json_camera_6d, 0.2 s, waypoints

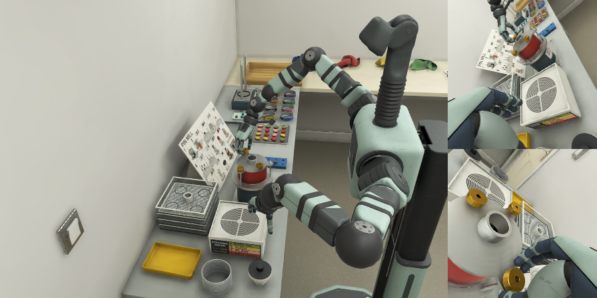R 91 5 1633, 6 83 55, -70 42 -58, 35, tips 13 15 104, 20 63 105, 5 63 105, -8 34 55. L 121 216 1160, 5 83 55, 31 51 -80, 81, tips 13 11 103, 18 -89 104, 3 -90 105, -11 -90 102. Base. Camera 1118, -5 -83 -55
{"right": {"position": [0.091, 0.005, 1.633], "rotation": [0.714, 0.350, -0.606, -0.698, 0.425, -0.577], "gripper": 0.035, "thumb": [0.013, 0.015, 0.104], "index": [0.020, 0.063, 0.105], "middle": [0.005, 0.063, 0.105], "ring": [-0.008, 0.034, 0.055]}, "left": {"position": [0.121, 0.216, 1.160], "rotation": [0.950, -0.210, 0.231, 0.308, 0.509, -0.804], "gripper": 0.081, "thumb": [0.013, 0.011, 0.103], "index": [0.018, -0.089, 0.104], "middle": [0.003, -0.090, 0.105], "ring": [-0.011, -0.090, 0.102]}, "base": [0.000, 0.000, 0.000]}

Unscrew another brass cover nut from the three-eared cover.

{"right": {"position": [0.091, 0.004, 1.634], "rotation": [-0.120, 0.556, -0.823, -0.991, -0.012, 0.136], "gripper": 0.035, "thumb": [0.012, 0.014, 0.104], "index": [0.020, 0.064, 0.105], "middle": [0.005, 0.063, 0.105], "ring": [-0.009, 0.034, 0.055]}, "left": {"position": [0.120, 0.217, 1.160], "rotation": [0.954, -0.203, 0.222, 0.296, 0.508, -0.809], "gripper": 0.081, "thumb": [0.013, 0.010, 0.103], "index": [0.018, -0.090, 0.104], "middle": [0.003, -0.090, 0.105], "ring": [-0.011, -0.090, 0.102]}, "base": [0.000, 0.001, 0.000]}
